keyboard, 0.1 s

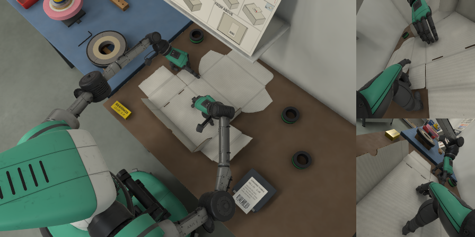R -17 1167 481, 1 100 2, -65 -1 76, 96, tips 15 -12 123, 21 106 124, 4 106 124, -13 107 122, -28 101 104. L -105 1184 706, 12 99 -5, -90 13 42, 54, tips 16 -21 106, 26 -136 104, 7 -44 75, -10 -40 66, -21 -39 60. Base. Camera 1183, -10 92 37, 99 11 0

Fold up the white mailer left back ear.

L> s1 i1 z2
